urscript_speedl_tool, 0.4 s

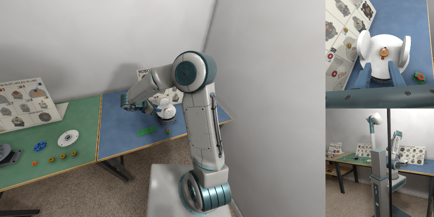R -31 521 470, 62 67 40, 55 -1 -83, 34. Base. Head 2 48. Camera 643, 0 74 67, 100 0 0

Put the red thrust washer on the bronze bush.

speedl(in_tool([-0.084, 0.172, -0.016, 0.18, -0.37, -0.18]), a=5)
rq_move(183)
set_base([0.000, 0.000, 0.000])
set_head([0.00, 0.00])
